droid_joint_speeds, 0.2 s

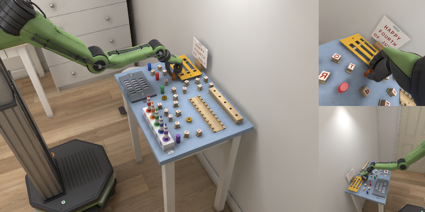R joints 35 -4 52 -50 -5, 675 -109 43, 0 0 -100, 99 11 0, 12, tips 15 33 124, 24 59 126, 6 61 125, -10 40 65. Torso joints 777. Base. Camera 112 -1147 927, 30 66 -69, 89 -45 -4

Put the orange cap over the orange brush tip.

[-0.04, -0.01, 0.29, -0.25, 0.00, 1.00, 0.000, 0.009, -0.003, 0.000, -0.007, 0.000, 0.000, -0.005, -0.001, 0.000, 0.000, -0.010, 0.000, 0.000, 0.000, 0.00]
